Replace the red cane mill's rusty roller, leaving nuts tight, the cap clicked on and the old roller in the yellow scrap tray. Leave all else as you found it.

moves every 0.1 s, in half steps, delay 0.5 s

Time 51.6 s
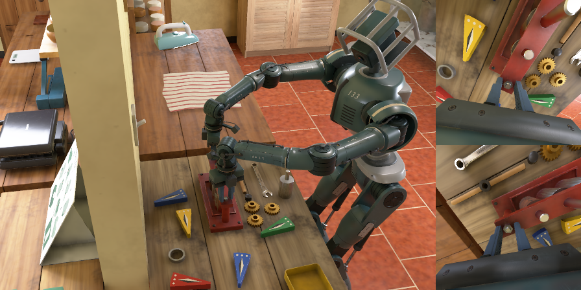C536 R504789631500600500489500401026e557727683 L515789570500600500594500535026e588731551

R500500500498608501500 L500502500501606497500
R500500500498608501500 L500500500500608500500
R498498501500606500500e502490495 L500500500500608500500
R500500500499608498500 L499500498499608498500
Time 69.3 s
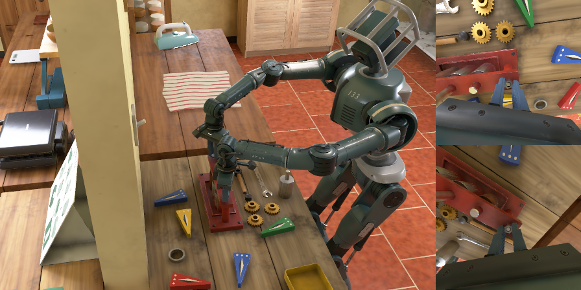C536 R504789631500600500412500548016e558724682 L515788570500600500495500400016e588731550

R499500498498392501500 L499498503501392502500e500494500
R499500498500392500500 L499498503501392502500
R499500498500390500500 L499498503501392502500
R500500500498392501500 L499498503501392502500
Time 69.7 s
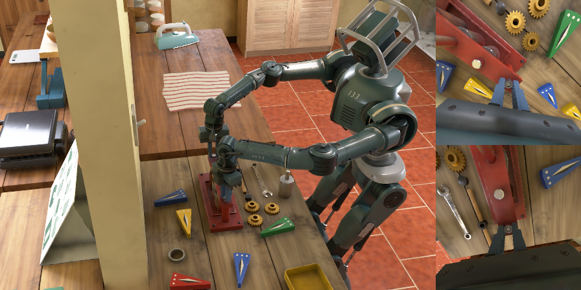C536 R504788631500600500404500470016e558725682 L515788570500600500568500427016e588730550

R500500500498394501500 L499498503501392502500e503496497
R500500500500394500500 L499498503501394504500
R500500500501398502510 L499498503499400504510
R500500500501434502500 L499500503499436503500
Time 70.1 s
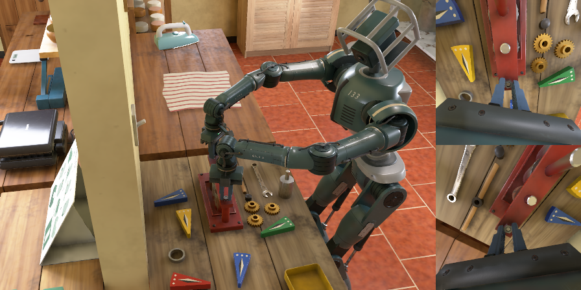C536 R504788631500600500456500410016e558726682 L515788570500600500600500500016e587730551

L499500503500476500500
hold
R499500498500508500500 L501500497500508500500
R500500500499544498500 L501500497500546500500
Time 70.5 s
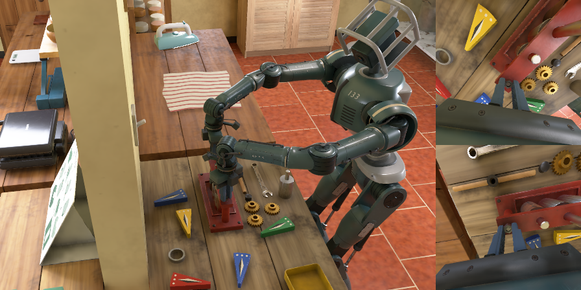C536 R504788631500600500533500405017e557727683 L515788570500600500571500571016e587730551

R500500500499586498500e503492497 L500500500500584500500e501498496
R500500500500606500500 L500500500500604500500
R500498500500608500500 L500498500500608500500
R502500499500606500500 L500500500499608498500e500496500
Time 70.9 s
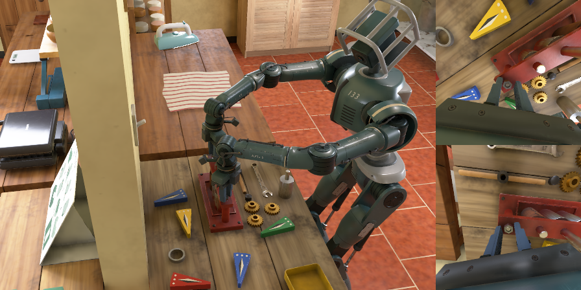C536 R504788631500600500550500413026e557727683 L515788570500600500556500583026e587731551

R500500500500608500500 L500500500499608498500
R500500500500608500500 L498500501499608498500
R500500500498608501500 L500502500499608498500
R500500500498608501500 L500500500499608498500
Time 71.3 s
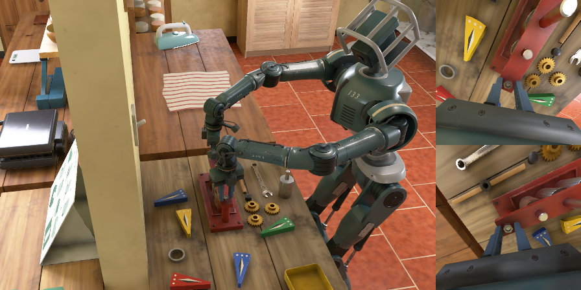C536 R503788631500600500490500401026e557726682 L515788570500600500594501535026e588730550

R498500501500608500500 L500498500499608498500e500496500
R500500500500608500500 L500500500499608498500
R502500499500610500500 L500500500501610497500
R500498500499608498500 L500500500501608497500
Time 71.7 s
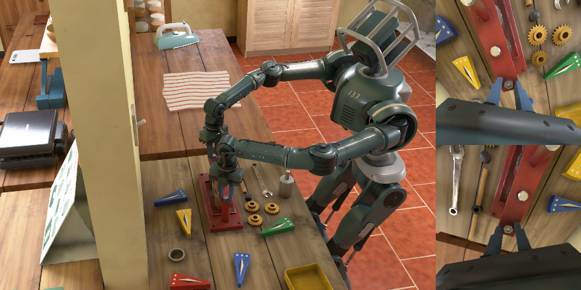C536 R504788631500600500421500438026e558725682 L515788570500600500590500457026e588730550

R500500500497608499500 L500500500500608500500e499496498
R500502500500608500500 L500502500500608500500
R498500501500608500500 L500500500499608498500
R500500500500606500500 L500500500499606498500
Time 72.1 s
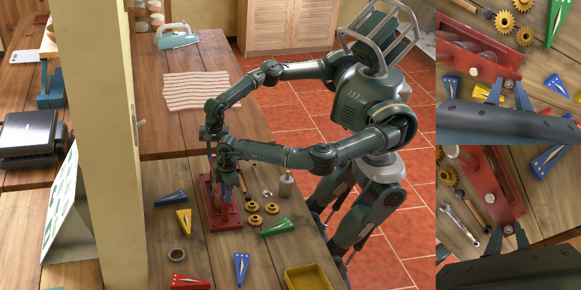C536 R504788631500600500401500514026e558725682 L515788570500600500531500405026e588731551

R500500500500608500500e503488497 L500500500499608498500e500496500
R500500500500608500500 L500500500499608498500
R500498500500608500500 L500500500500608500500
R500500500500608500500 L500500500500608500500
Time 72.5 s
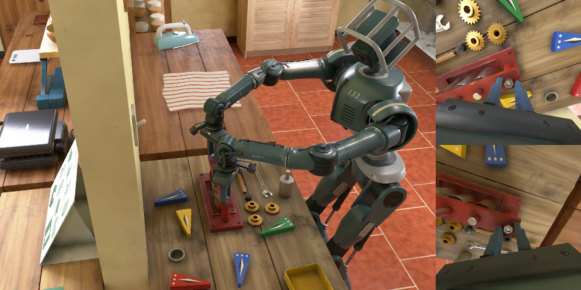C536 R504788631500600500442500581026e558724682 L515788570500600500453500412026e588731550

R502500499500608500500 L500500500499608498500e502496499
R502500499499608498500 L500500500499608498500
R500500500497608499500 L500500500499610498500
R500500500500608500500 L500500500499608498500
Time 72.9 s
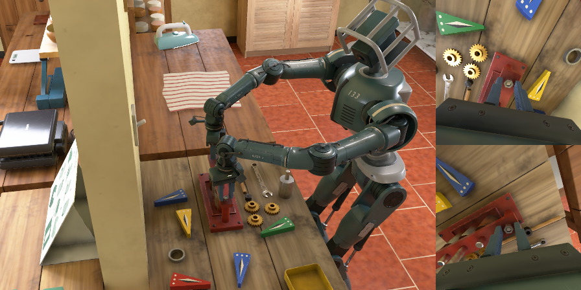C536 R503788631500600500518500598026e558722681 L515788570500600500404500473026e587731551

R500500500500602500500 L500500500500600500500
R500500500500564500500 L500500500502564499500e501494497
hold
hold
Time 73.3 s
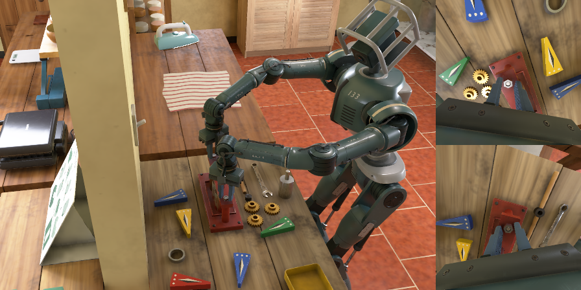C536 R504788631500600500583500555026e558722681 L515788570500600500414500550026e587731551

R499498498500500500474 L500500500500500500474
hold
hold
hold
